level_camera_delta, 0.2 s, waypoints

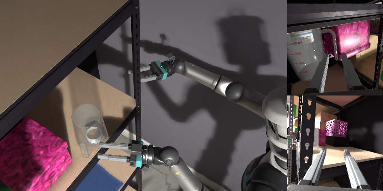R -40 989 831, -87 -21 -44, -45 -1 89, 44. L -142 973 486, -100 -5 7, -7 -4 -100, 31. Camera 1044, 0 80 59, 100 0 0

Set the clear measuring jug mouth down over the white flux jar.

R500500500 L523500498500500500500
